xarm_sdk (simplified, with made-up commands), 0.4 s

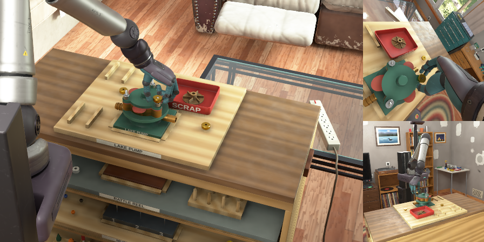R 470 -272 132, -3 10 -99, 23 -97 -11, 30, tips 14 24 125, 24 69 126, 7 69 125, -10 41 66, -22 39 60. Camera -941 -431 1107, 80 5 -60, 9 -100 3
arm.set_servo_cartesian([469.9, -272.2, 132.4, -173.8, 0.2, 13.5])
arm.set_gripper_position(267)
arm.move_thumb(14.4, 23.9, 124.7)
arm.move_index(24.2, 69.1, 125.7)
arm.move_middle(6.5, 69.1, 125.0)
arm.move_ring(-10.0, 40.6, 65.7)
arm.move_little(-21.7, 39.3, 59.6)

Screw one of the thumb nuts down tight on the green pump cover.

arm.set_servo_cartesian([470.8, -272.0, 134.5, -174.4, -0.1, 51.8])
arm.set_gripper_position(263)
arm.move_thumb(14.5, 24.0, 124.7)
arm.move_index(24.2, 69.0, 125.7)
arm.move_middle(6.5, 69.2, 125.0)
arm.move_ring(-10.0, 40.6, 65.1)
arm.move_little(-21.4, 39.4, 59.6)
